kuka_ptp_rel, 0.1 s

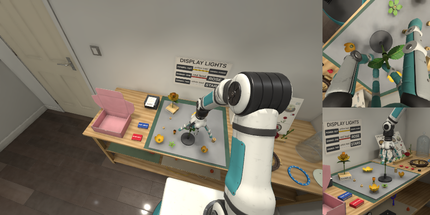R joints -11 35 111 0 34 11, 546 94 160, 0 0 -100, 100 -1 0, 30, tips 0 -23 146, 103 -33 137, 13 19 147, -14 18 147, -102 -33 138. Torso joints 793. Base. Camera 19 206 937, 64 16 -75, 24 -97 0

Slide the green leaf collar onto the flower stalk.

PTP_REL {A1 0.02, A2 0.34, A3 0.01, A4 0.00, A5 -0.35, A6 -0.02}
GRIP(15.1)
